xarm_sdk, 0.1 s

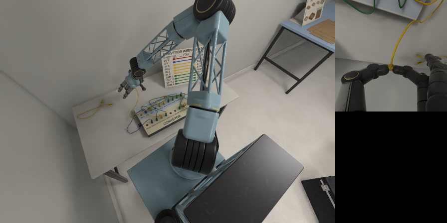R 721 -65 172, 40 9 -91, -10 99 6, 6, tips 0 -17 157, 30 96 176, 0 13 160, -30 94 176. Base. Head -37 58. Camera -5 162 970, 43 -32 -85, -60 -80 0
arm.set_servo_cartesian([720.9, -65.1, 172.2, 176.3, 23.8, -176.0])
arm.set_gripper_position(35)
arm.move_thumb(0.0, -16.9, 156.6)
arm.move_index(30.3, 95.8, 175.7)
arm.move_middle(0.0, 12.7, 159.5)
arm.move_ring(-30.3, 94.4, 176.5)
base.move(0.0, 0.0, 0.0)
head.move(-37.0, 57.8)

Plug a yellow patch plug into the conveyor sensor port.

arm.set_servo_cartesian([701.5, -76.1, 171.7, 176.4, 18.2, -169.5])
arm.set_gripper_position(0)
arm.move_thumb(0.0, -4.3, 150.4)
arm.move_index(30.3, 95.0, 176.0)
arm.move_middle(0.0, -8.5, 146.3)
arm.move_ring(-30.3, 95.1, 175.6)
